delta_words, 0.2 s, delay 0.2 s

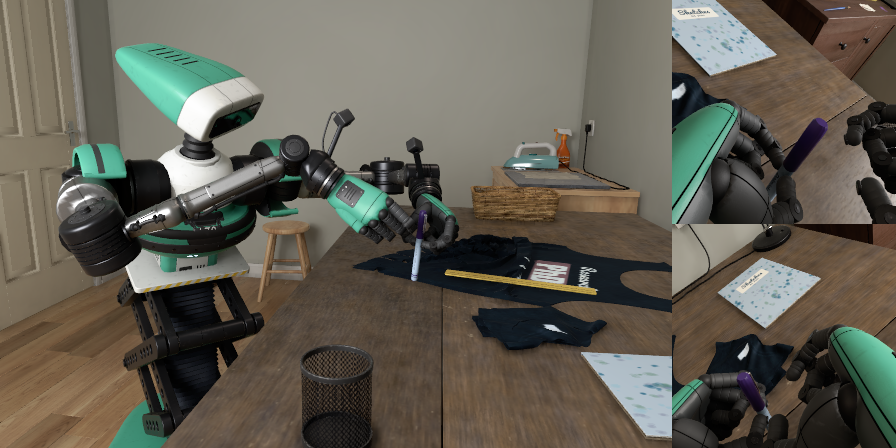R 117 184 852, 68 59 45, 45 15 -88, 20, tips 17 23 106, 17 71 108, 6 43 74, -10 40 66, -22 39 59. L 144 230 867, -57 56 -60, -77 -12 62, 1, tips 18 -35 106, 19 -56 107, 7 -45 62, -10 -43 55, -22 -42 51. Camera 1114, 0 21 98, 100 0 0

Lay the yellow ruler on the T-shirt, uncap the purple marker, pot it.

R right 35 up 2 away 14 tipaway 3 cw 4 tipleft 3 open 1t500499500i499500500m501500500r500500500l500500500 L right 0 close 1t500493496i501507496m500500500r500500500l501500500
